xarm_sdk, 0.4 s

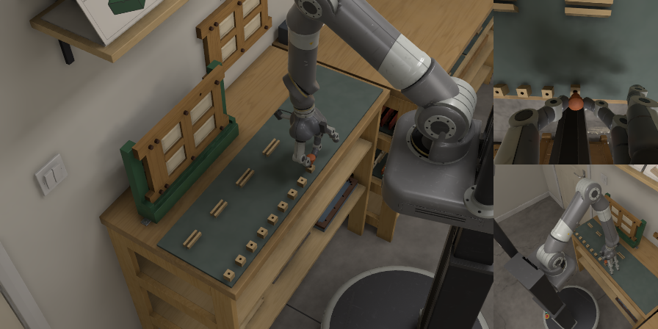R 401 -142 71, -13 4 -99, -27 -96 0, 22, tips 0 -23 175, 30 103 174, 0 21 177, -30 103 173. Base. Camera 113 1133 1505, 24 -62 -75, -95 -31 -5
arm.set_servo_cartesian([401.0, -141.8, 70.6, 180.0, 7.9, -15.8])
arm.set_gripper_position(120)
arm.move_thumb(0.0, -23.4, 175.1)
arm.move_index(30.3, 102.6, 173.6)
arm.move_middle(0.0, 21.5, 177.2)
arm.move_ring(-30.3, 102.8, 172.8)
base.move(0.0, 0.0, 0.0)

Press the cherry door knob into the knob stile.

arm.set_servo_cartesian([409.9, -137.1, 113.8, 173.7, -0.1, -15.3])
arm.set_gripper_position(37)
arm.move_thumb(0.0, -5.2, 168.4)
arm.move_index(30.3, 107.6, 169.8)
arm.move_middle(0.0, -6.5, 165.2)
arm.move_ring(-30.3, 98.1, 175.3)
base.move(0.1, 0.0, 0.0)
